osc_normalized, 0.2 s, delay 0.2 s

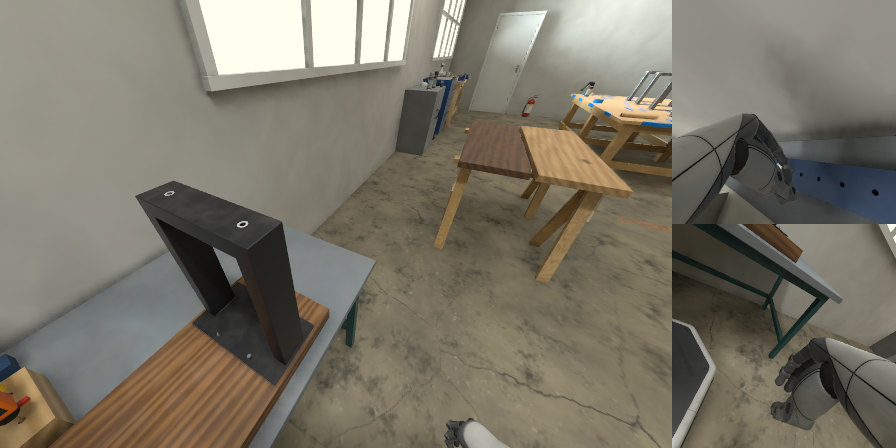R 219 -305 556, 0 0 -100, 91 42 0, 22, tips 15 31 134, 25 70 136, 7 70 135, -11 44 71. L 315 901 739, -22 3 -98, 18 -98 -6, 0, tips 18 -39 122, 19 -62 124, 7 -47 73, -11 -45 65. Base. Head -2 37. Camera 139 -1 1323, 79 -3 -61, -4 -100 0

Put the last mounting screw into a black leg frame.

[0.000, 0.000, 0.000, 0.000, 0.000, 0.000, 0.56, 0.000, 0.000, 0.000, 0.000, 0.000, 0.000, 0.000, 0.000, 0.000, 0.000, 0.000, 0.000, 0.145, -0.135, 0.157, 0.002, -0.005, 0.187, 1.00, 0.000, -0.006, -0.007, 0.005, 0.009, -0.002, 0.000, 0.000, 0.000, 0.000, 0.000, 0.000, 0.000, 0.000, 0.000, 0.000, 0.000]
